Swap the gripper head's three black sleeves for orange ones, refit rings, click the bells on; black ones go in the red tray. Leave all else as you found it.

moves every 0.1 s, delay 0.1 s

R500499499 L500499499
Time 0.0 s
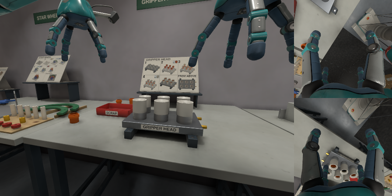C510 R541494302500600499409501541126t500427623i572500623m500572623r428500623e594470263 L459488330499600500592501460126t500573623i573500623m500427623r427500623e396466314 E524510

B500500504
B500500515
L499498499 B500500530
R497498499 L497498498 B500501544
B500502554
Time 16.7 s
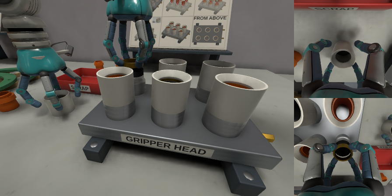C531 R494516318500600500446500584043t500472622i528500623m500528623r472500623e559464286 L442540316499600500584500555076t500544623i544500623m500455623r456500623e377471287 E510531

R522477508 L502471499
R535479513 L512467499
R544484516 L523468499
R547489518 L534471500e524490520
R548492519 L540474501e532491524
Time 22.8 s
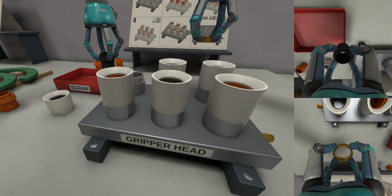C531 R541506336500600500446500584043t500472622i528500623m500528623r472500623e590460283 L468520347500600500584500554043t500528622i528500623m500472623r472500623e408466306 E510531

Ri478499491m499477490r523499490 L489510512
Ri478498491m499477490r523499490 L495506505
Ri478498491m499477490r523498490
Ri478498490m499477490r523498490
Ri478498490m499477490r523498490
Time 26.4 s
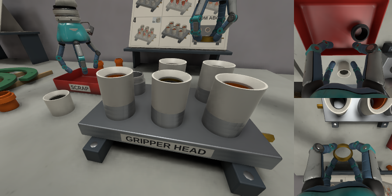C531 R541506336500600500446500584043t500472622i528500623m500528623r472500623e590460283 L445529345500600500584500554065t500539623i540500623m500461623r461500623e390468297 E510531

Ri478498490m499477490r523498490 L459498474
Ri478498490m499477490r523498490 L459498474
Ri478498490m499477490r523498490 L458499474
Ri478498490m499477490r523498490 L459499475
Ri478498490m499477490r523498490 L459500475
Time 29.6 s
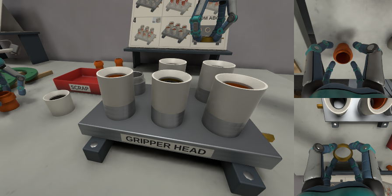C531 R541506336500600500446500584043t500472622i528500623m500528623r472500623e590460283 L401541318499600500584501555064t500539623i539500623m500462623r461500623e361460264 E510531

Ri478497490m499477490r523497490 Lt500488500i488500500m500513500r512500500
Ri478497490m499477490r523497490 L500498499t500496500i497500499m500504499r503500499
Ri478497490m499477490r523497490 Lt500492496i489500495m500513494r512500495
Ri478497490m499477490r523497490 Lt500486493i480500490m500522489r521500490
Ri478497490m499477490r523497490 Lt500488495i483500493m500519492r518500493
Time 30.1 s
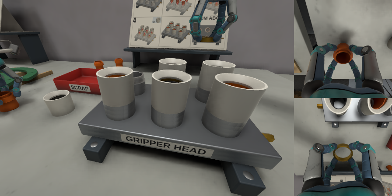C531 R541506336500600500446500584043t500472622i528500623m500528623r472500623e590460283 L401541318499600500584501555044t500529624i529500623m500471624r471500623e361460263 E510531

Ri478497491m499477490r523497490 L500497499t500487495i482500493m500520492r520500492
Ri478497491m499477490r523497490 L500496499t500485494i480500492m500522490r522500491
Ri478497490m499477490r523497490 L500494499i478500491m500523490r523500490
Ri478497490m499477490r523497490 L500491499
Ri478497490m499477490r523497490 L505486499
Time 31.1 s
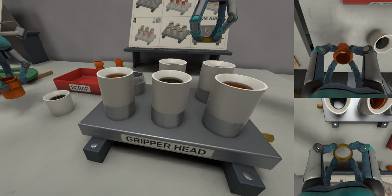C531 R541506336500600500446500584043t500472622i528500623m500528623r472500623e590460283 L414529318499600500584500555042t500528623i527500622m500472623r472500622e363459267 E510531

Ri478496490m499477490r523497490 L550482499e520505532
Ri478496491m499478490r523497490 L550483499
Ri478496491m499478490r523496490 L551484498
Ri478496490m499478490r523496490 L551483498500500499500
Ri478496490m499478490r523496490 L550483499
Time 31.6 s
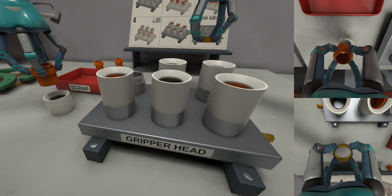C531 R541506336500600500446500584043t500472622i528500623m500528623r472500623e590460283 L442521317499600500584501555042t500528623i527500622m500472623r472500622e375461284 E510531

Ri478496490m499478490r523496490 L550484499
Ri478496490m499478490r523496490 L550484499
Ri478496490m499478490r523496490 L550484499e544494525
Ri478496490m499478490r523496490 L551485498
Ri478496490m499478490r523496490 L551487498
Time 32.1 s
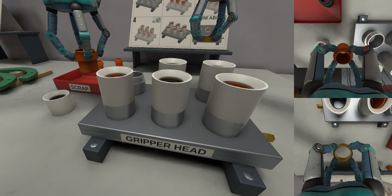C531 R541506336500600500446500584043t500472622i528500623m500528623r472500623e590460283 L470512318500600500584500555042t500528623i528500622m500472623r472500622e396460301 E510531

Ri478496490m499478490r523496490 L548491499
Ri478496491m499478491r523496490 L542496499
Ri478496491m499478491r523496490 L532500499
Ri478496491m499478491r523496490 L518505499500501499500
Ri478496490m499478490r523496490 L508506499
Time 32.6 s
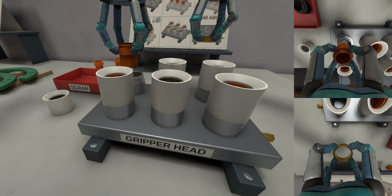C531 R541506336500600500446500584043t500472622i528500623m500528623r472500623e590460283 L492510317500600500584500555042t500528623i528500622m500472623r472500622e419459308 E510531

Ri478496490m499478490r523496489 L502503499500500500500
Ri478496491m499478491r523496490 L500499499t500484493i479501491m499523490r523501490
Ri478496491m499478491r523496490
Ri478496491m499478491r523496490
Ri478496491m499478491r523496490
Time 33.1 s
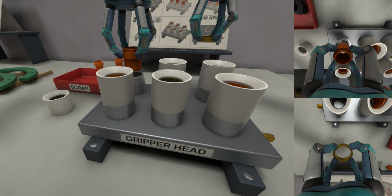C531 R541506336500600500446500584043t500472622i528500623m500528623r472500623e590460283 L493512317500600500584500554042t500528622i528500622m500472623r472500622e421460308 E510531

Ri478496491m499478491r523496490
Ri478496491m499478491r523496490
Ri478496491m499478491r523496490
Ri478496491m499478491r523496490 L500501499
Ri478496491m499478491r523496490 L499504499
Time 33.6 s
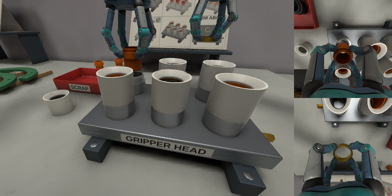C531 R541506336500600500446500584043t500472622i528500623m500528623r472500623e590460283 L493512317500600500584500554042t500528622i528500622m500472623r472500622e421460308 E510531

Ri478496491m499478491r523496490 L499506499
Ri478496491m499478491r523496490 L500505499
Ri478496491m499478491r523496490 L500505499
Ri478496491m499478491r523496490 L500506499
Ri478496491m499478491r523496490 L500508499
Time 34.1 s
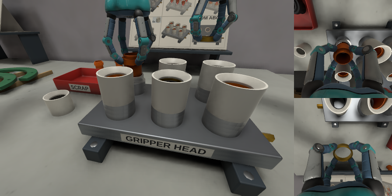C531 R541506336500600500446500584043t500472622i528500623m500528623r472500623e590460283 L493516317500600500584500554042t500528622i528500622m500472623r472500622e421462309 E510531

Ri478496491m499478491r523496490 L500511499
Ri478496491m499478491r523496490 L500511499
Ri478496491m499478491r523496490 L500509499
Ri478496491m499478491r523496490 L500506499
Ri478496491m499478491r523496490
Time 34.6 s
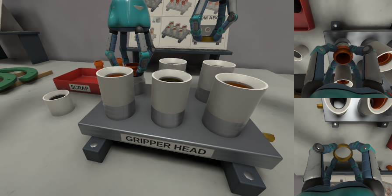C531 R541506336500600500446500584043t500472622i528500623m500528623r472500623e590460283 L493522317500600500584500554042t500528622i528500622m500472623r472500622e421465309 E510531

Ri478496491m499478491r523496490
Ri478496491m499478491r523496490
Ri478496491m499478491r523496490
Ri478496491m499478491r523496490
Ri478496491m499478491r523496490
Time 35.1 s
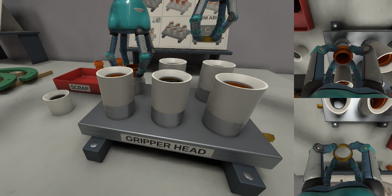C531 R541506336500600500446500584043t500472622i528500623m500528623r472500623e590460283 L493522317500600500584500554042t500528622i528500622m500472623r472500622e421466309 E510531

Ri478496491m499478491r523496490 Lt500492497i489501497m499512496r512501496
Ri478496491m499478491r523496490 L499497499t500499500i499500500m500501500r501500500
Ri478496491m499478491r523496490 L499494499t500501500i501500500m500499500r499500500
Ri478496491m499478491r523496490 L500491499t500502500i502500500m500497500r497500500
Ri478496491m499478491r523496490 L500486499t500503500i503500500m500497500r497500500
Ri478496491m499478491r523496490 L500482499t500508500i508500500m500491500r492500500
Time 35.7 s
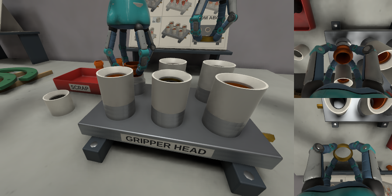C531 R541506336500600500446500584043t500472622i528500623m500528623r472500623e590460283 L493520317500600500584500554048t500531623i530500623m500470623r469500623e421465309 E510531

R497497498i478496491m499478491r523496490 L496480499t500513500i514500500m500486500r487500500
R492495496i478496491m499478491r523496490 L488479498
R483494492i478496491m499478491r523496490 L475485497t500507500
R471496487i478496491m498478491r523496490 L462496498i504500500r496500500
R461499483i478496491m498478491r523496490 L455507498
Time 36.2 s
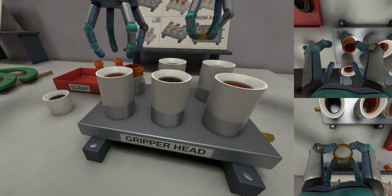C531 R536504334500600500446500584043t500472622i528500623m500528623r472500623e588459284 L485511317500600500584500554074t500543623i543500623m500456623r457500623e415460307 E510531

R456501482i478496491m498478491r523496490 L454513498t500501500
R455502481i478496491m498478491r523496490 L455516497
R455504480i478496491m498478491r523496490e471499503 L455518497e459504480
R455506481i478496491m498478491r523496490 L456519497e463503478
R456508481i478496491m498478491r523496490 L457520497e464505476
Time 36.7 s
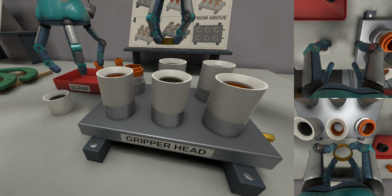C531 R512507325500600500446500584043t500472622i528500623m500528623r472500623e575459286 L460520316500600500584500554076t500544623i544500623m500456623r456500623e392463298 E510531

R460510483i478496491m498478491r523496490 L460520498e470504477
R467512486i478496491m498478491r523496490 L467518498
R477512490i478496491m498478491r523496490 L476514499
R488511494i478496491m498478491r523496490 L486510499
R496507497i478496491m498478491r523496490 L493505499
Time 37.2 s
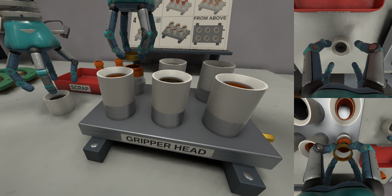C531 R494513318500600500446500584043t500472622i528500623m500528623r472500623e560462286 L442530315500600500584500554076t500544623i544500623m500456623r456500623e377465287 E510531

Ri478496491m498478491r523496490 L498501499
R500498499i478496491m498478491r523496490
Ri478496491m498478491r523496490
Ri478496491m498478491r523496490
Ri478496491m498478491r523496490
Ri478496491m498478491r523496490
Rt500516493i478496490m498478491r523496490
Ri478496490m498478491r523496490
R500500499i478496491m498478491r523496490 L500502500
R500502500i478496491m498478491r523496490 L500510501
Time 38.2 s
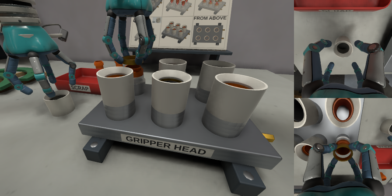C531 R494515317500600500446500584043t500472622i528500623m500528623r472500623e559463286 L441532315500600500584500554076t500545623i544500623m500456623r456500623e376465286 E510531

R500503500i478496491m498478491r523496490 L501518501
R500503499i478496491m498478491r523496490 L501522500
R500503499i478496491m498478491r523496490 L500520499
R500503499i478496491m498478491r523496490 L500512499501500500500
R500502499i478496491m498478491r523496490 L499506499
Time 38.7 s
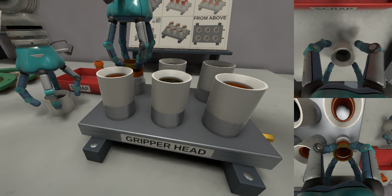C531 R494517317500600500446500584043t500472622i528500623m500528623r472500623e559465286 L442541316500600499584500554076t500545623i544500623m500456623r456500623e377471287 E510531

R500501499i478496491m498478491r523496490
R500501499i478496491m498478491r523496490
Ri478496491m498478491r523496490
Ri478496491m498478491r523496490
Ri478496491m498478491r523496490
